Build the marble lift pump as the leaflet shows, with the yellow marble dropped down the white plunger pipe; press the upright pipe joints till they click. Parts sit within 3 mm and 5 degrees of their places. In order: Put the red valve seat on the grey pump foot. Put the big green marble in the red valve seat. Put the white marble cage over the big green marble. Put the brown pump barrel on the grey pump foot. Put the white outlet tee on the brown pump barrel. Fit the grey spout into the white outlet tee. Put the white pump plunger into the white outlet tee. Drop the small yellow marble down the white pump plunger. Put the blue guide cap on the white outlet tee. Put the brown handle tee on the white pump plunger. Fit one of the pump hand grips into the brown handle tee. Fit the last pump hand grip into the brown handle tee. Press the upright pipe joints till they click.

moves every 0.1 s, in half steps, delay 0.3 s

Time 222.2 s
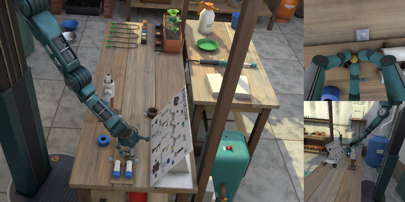C541 R493812510500600500441500419016t500484653i515509652m486508653e439713523

Rt500506497
R501496498501498498500i495497498
R505482498496494494500
R509466499491488490500
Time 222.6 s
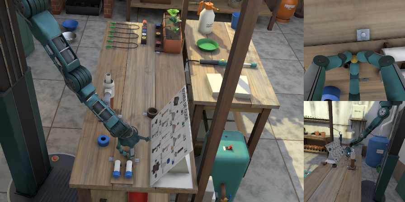C541 R493812510500600500441500419012t500486652i512507651m488507652e438713523

R505458504483472483500
R503456510474456474500
R501458518466440471500t500507497i493496496m509495495
R503456525462428470500t500508497i492495496m510494495
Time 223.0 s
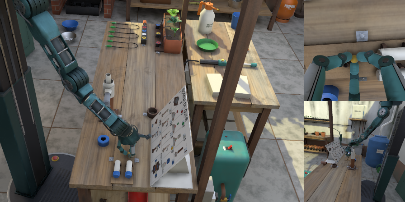C541 R494808509504600497445500417012t500486652i512507651m488507652e433718527

R506452533460420471500
R506446539458418475500
R505442541458416481500
R505438541457416485500
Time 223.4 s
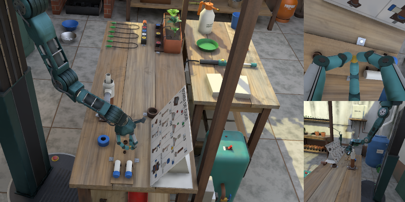C541 R495799512528594482481487403011t500486652i512507651m488507652e420726537

R507438537455416489500
R505438536453416494500
R501438535451418500500
R497440535449420503500
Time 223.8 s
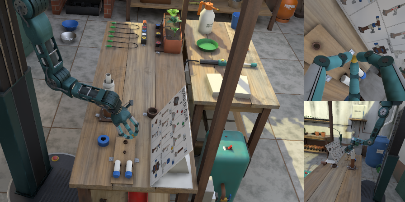C541 R497786520554582480534457417011t500486652i512507651m488507652e411730544

R492444536447420504500
R487446538446420506500
R482448540446422506500
R480450546448422505500
